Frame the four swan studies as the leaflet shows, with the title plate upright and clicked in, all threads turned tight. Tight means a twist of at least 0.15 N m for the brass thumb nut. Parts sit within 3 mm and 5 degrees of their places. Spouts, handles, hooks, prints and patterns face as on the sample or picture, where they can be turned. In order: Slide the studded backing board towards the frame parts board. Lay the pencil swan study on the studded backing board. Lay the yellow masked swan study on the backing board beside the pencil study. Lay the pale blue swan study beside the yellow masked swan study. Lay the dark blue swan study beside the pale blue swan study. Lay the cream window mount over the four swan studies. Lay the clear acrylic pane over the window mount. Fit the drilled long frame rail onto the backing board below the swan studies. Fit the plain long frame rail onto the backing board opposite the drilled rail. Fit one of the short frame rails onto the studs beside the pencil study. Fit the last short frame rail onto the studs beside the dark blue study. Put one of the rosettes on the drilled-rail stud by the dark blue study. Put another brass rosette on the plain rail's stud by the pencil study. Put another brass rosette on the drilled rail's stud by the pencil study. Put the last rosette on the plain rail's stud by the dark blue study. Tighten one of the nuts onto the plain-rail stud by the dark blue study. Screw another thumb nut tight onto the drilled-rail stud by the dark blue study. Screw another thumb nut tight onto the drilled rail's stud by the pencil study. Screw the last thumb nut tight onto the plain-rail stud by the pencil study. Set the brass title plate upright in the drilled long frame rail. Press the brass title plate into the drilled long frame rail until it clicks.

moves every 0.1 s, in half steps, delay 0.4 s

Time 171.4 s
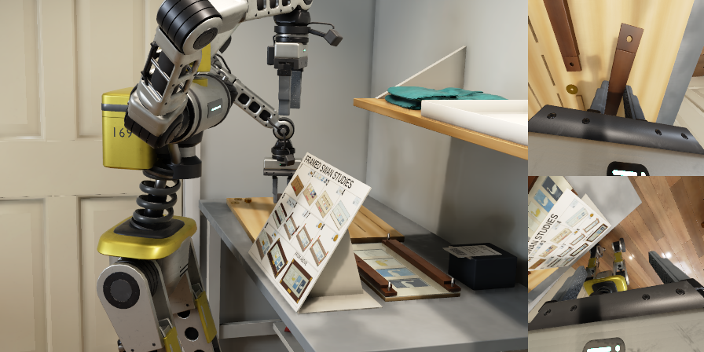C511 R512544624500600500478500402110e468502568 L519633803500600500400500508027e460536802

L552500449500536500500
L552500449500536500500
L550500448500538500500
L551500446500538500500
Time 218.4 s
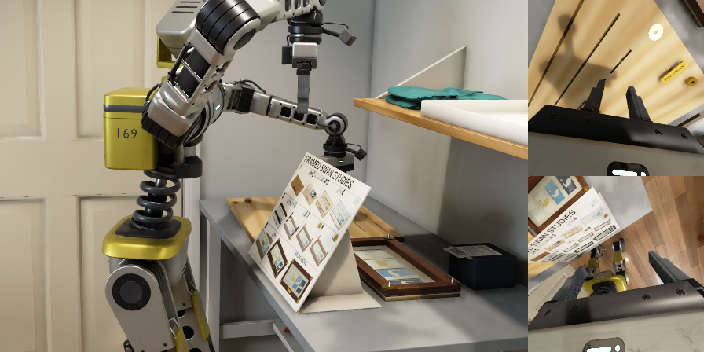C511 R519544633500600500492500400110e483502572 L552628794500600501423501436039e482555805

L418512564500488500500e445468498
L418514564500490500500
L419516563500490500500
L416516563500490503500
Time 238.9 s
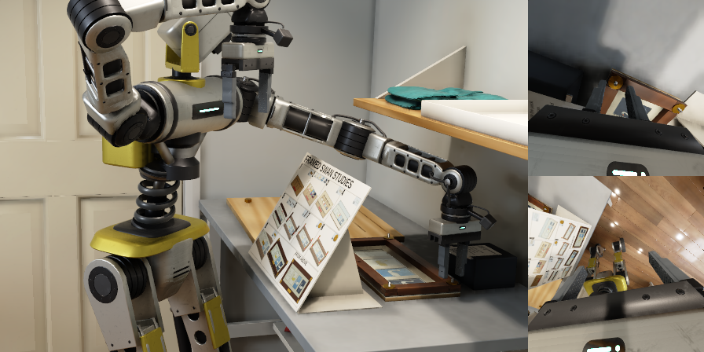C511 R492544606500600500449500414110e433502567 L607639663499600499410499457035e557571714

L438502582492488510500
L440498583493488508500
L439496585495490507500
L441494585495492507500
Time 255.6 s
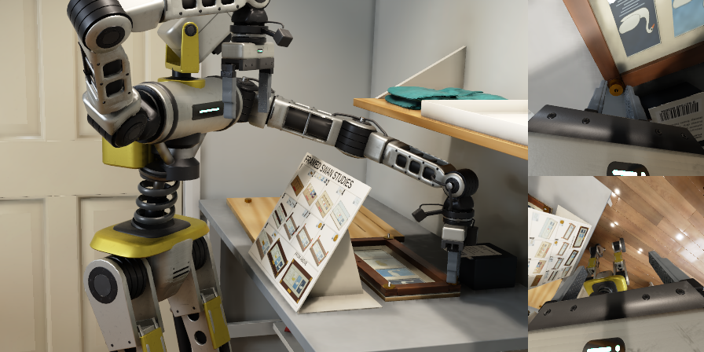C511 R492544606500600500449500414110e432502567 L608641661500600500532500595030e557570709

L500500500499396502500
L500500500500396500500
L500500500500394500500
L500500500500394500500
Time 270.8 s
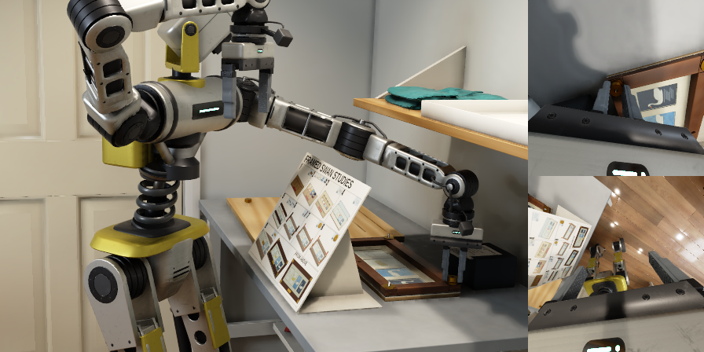C511 R492544606500600500449500414110e433502567 L608642662499600500407499537021e557571709

L500500500500606500500
L500500500500604500500
L500500500500598500500
L500500500500562500500
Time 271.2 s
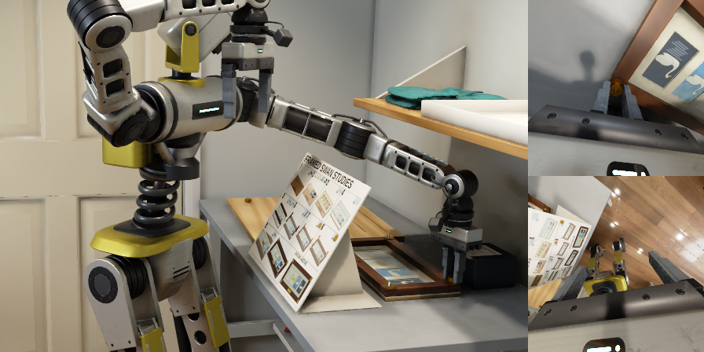C511 R492544606500600500449500414110e433502567 L608642662500600500460500592021e557570709

L500500500500516500510
L500500500500460500500
L500500500500416500500
L500500500500398500500
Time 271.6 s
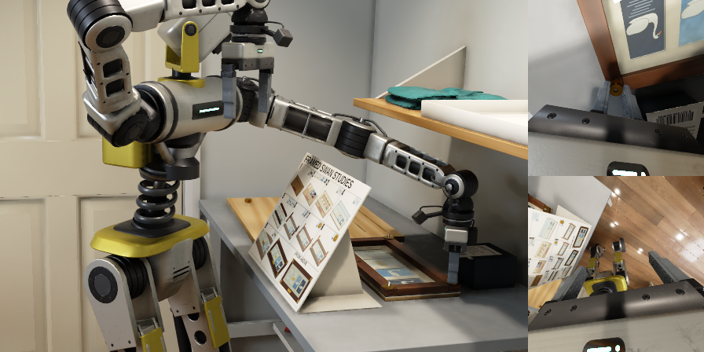C511 R492544606500600500449500414110e433502567 L608642662500600500535500594021e557570709

L500500500500396500500
L500500500499396502500
L500500500499394502500
L500500500500394500500
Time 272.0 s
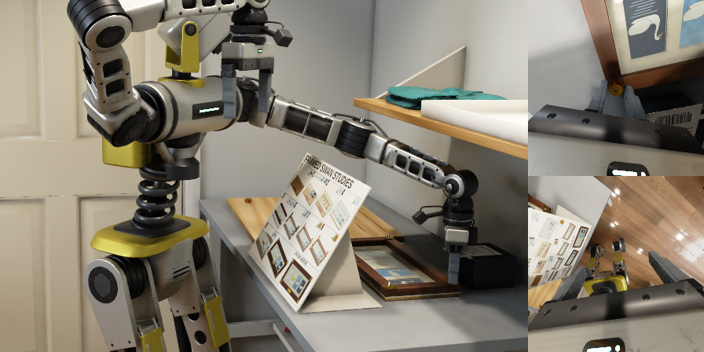C511 R492544606500600500449500414110e433502567 L608642662500600500513500599031e557570709

L500500500500396500500
L500500500500396500500
L500500500500394500500
L500500500500394500500
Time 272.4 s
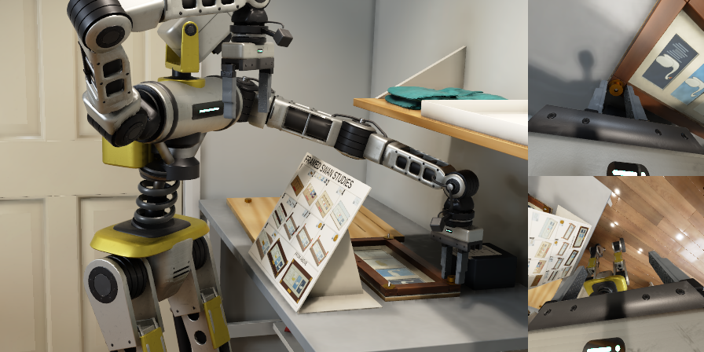C511 R492544606500600500449500414110e433502567 L608642662499600500440500580031e557570709

L500500500500394500500
L500500500500396500500
L500500500500396500500
L500500500500394500500
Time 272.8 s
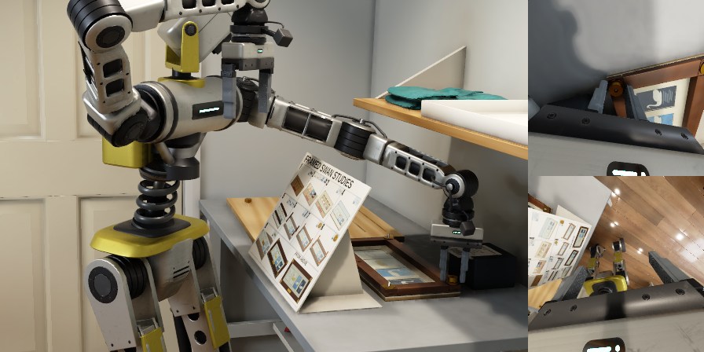C511 R492544606500600500449500414110e433502567 L608642662500600500401500514031e557571709

L500500500500394500500
L500500500499396502500e497510497
L500500500499396502500
L500500500502394501500
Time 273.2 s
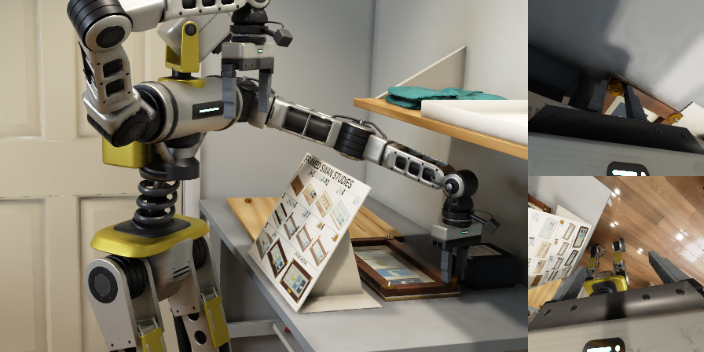C511 R492544606500600500449500414110e433502567 L608642662500600500420500440031e557571710

L500500500502394501500
L498500499500396500500
L500500500500396500500
L502500501500394500500
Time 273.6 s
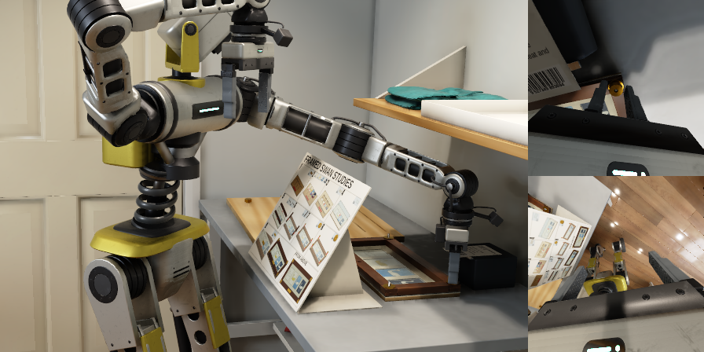C511 R492544606500600500449500414110e433502567 L608642662500600499486499401031e556573710

L500500500500402500500
L500500500500438500500
L500500500
hold
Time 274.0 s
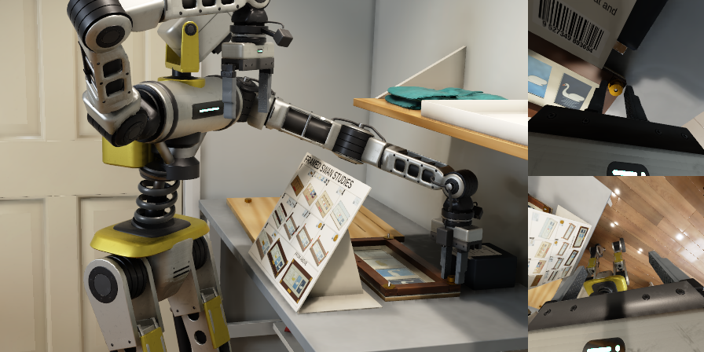C511 R492544606500600500449500414110e433502567 L608642662500600500560500420031e556573709

hold
L500500500500542500481
L500500500500584500500
L500500500500600500500
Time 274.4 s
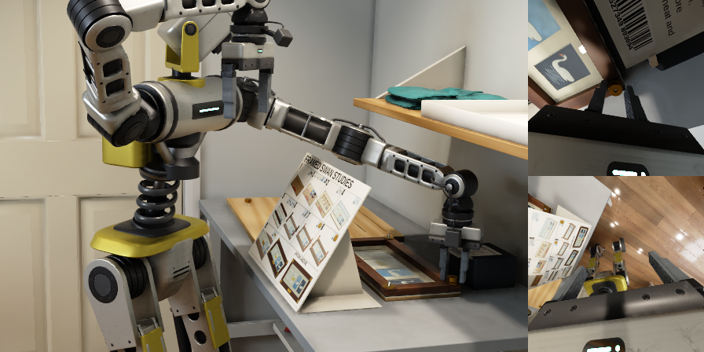C511 R492544606500600500449500414110e433502567 L609642662500600500590500456031e556574709

L500500500500602500500
L500500500500602500500
L502500501500600500500
L502500501500600500500
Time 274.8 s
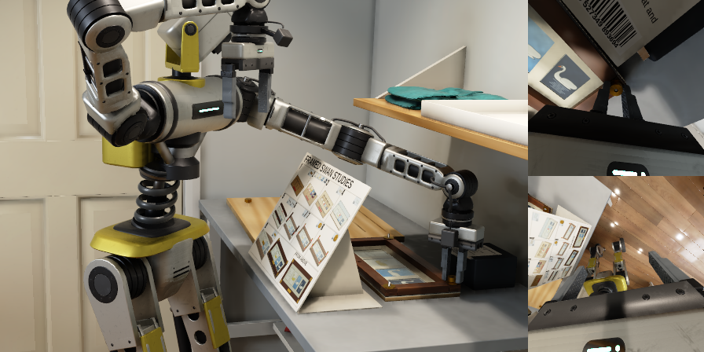C511 R492544606500600500449500414110e432502567 L608642662500600500573500431021e556573709

L502500501500602500500
L500500500498602499500
L500500500498602499500
L500500500500602500500
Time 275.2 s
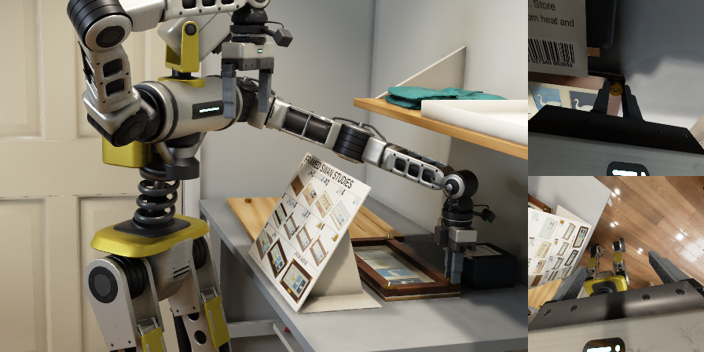C511 R492544606500600500449500414110e432502567 L608642662500600500506500400021e556573709

L500500500500602500500
L500500500500602500500
L500500500498602499500
L501500498498600499500
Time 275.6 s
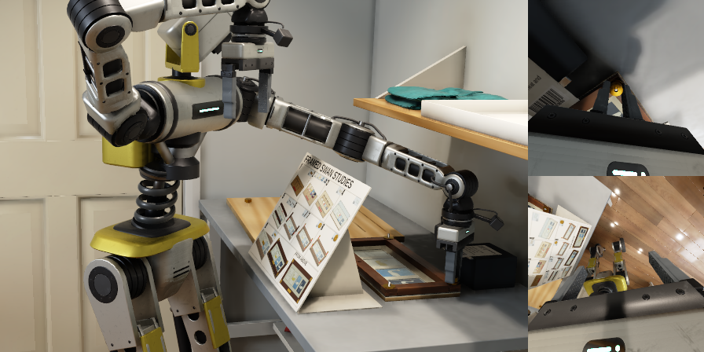C511 R492544606500600500449500414110e433502567 L608642662500600500436500424021e556572709

L501500498500600500500
L500500500501602498500
L500500500501602498500
L500500500500602500500
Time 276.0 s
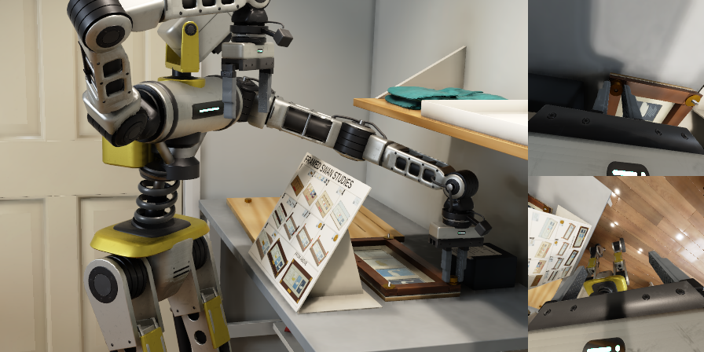C511 R492544606500600500449500414110e433502567 L608642662500600500401499489021e557571709

L500500500500596500500
L500500500500560500500
L500500500500522500500
hold
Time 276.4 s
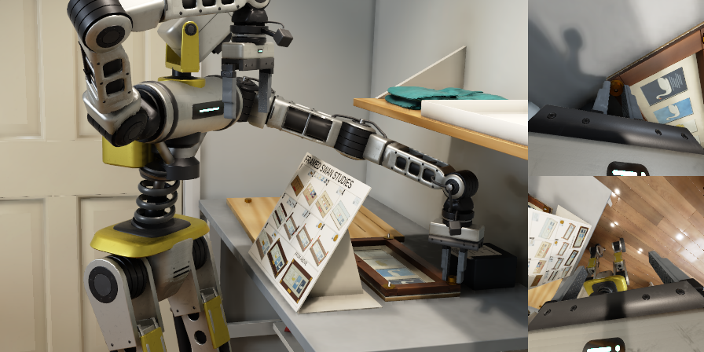C511 R492544606500600500449500414110e433502567 L608642662500600500420500560021e557571709

hold
L500500500500548500500
L500500500500588500500
L500500500500566500500
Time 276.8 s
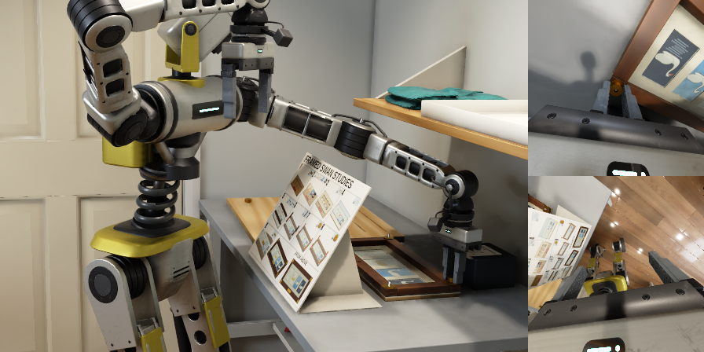C511 R492544606500600500449500414110e433502567 L608642662500600500454500589021e557570709

L500500500500524500500
hold
hold
L500500500500500500511
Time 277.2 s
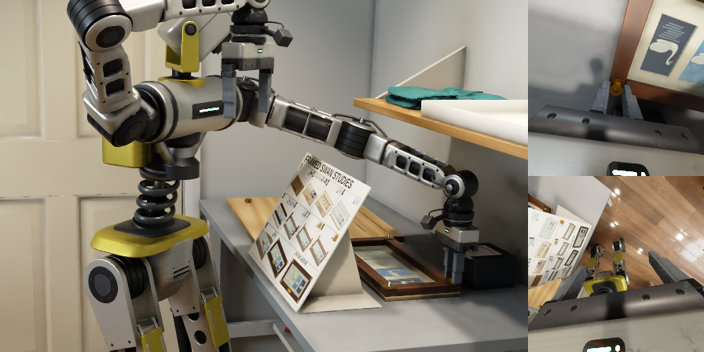C511 R492544606500600500449500414110e433502567 L609642662500600500484500599022e557570709

hold
hold
hold
L498492499499500502500
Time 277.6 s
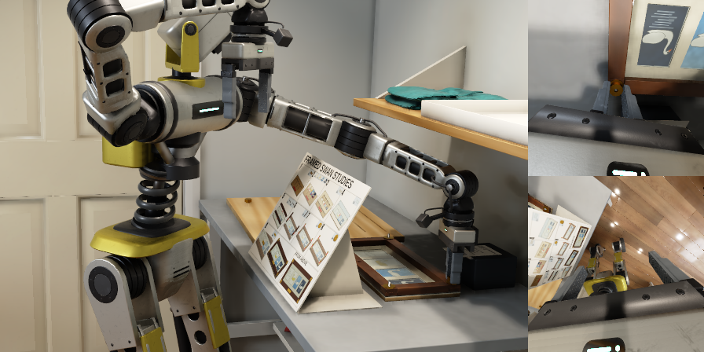C511 R492544606500600500449500414110e433502567 L609642662500600500494500600021e557570709

L494476498499500504500
L486472497499496510500
L473484497498492518500
L466494499498492525500
L465498505498492525500
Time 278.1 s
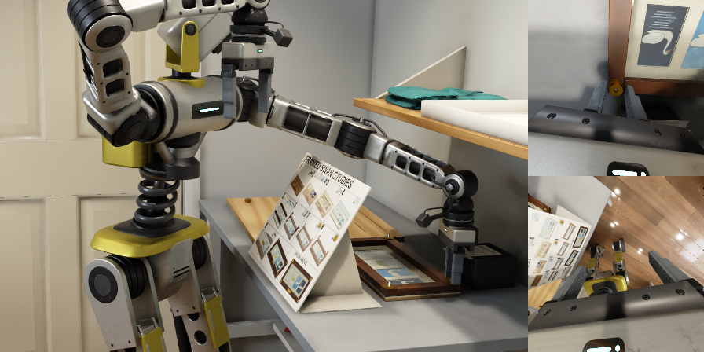C511 R492544606500600500449500414110e433502567 L608641662499600500495500600032e557570709

L470500509497492520500
L479500512499494515500
L486500510
hold
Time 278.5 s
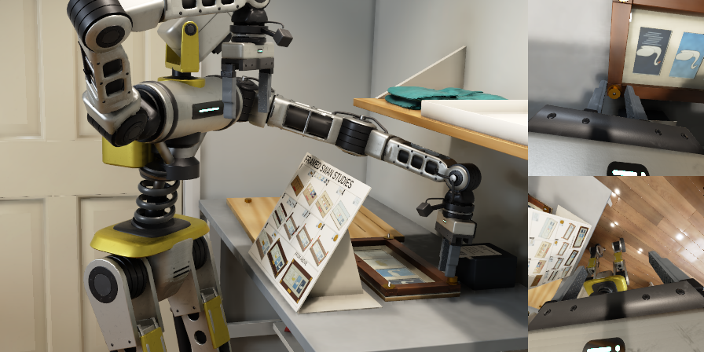C511 R492544606500600500449500414110e433502567 L603637661487599498490500600032e557569709

L499500502499500502500
hold
L501500498500500500500
B500500504
